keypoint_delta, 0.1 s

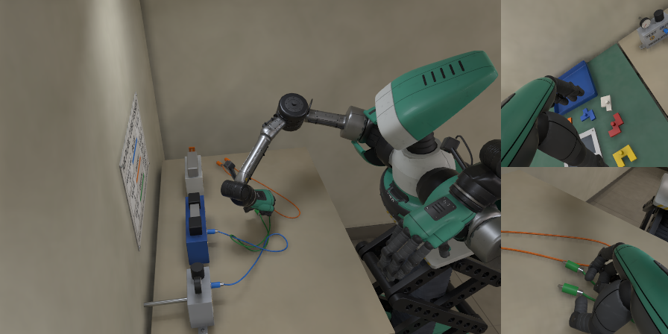R -2 902 1135, -15 91 39, 93 0 36, 13, tips 18 27 106, 18 67 108, 7 43 74, -10 40 66, -21 39 60. L 273 561 558, 0 100 0, 97 0 23, 96, tips 15 12 123, 21 -106 124, 4 -106 125, -13 -107 122, -28 -104 102. Base. Camera 939, -2 54 84, 100 3 0

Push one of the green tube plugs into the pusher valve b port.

R499511503505501502497501498t500500500m500500500r500500500l500500500 L500500500 B500500500
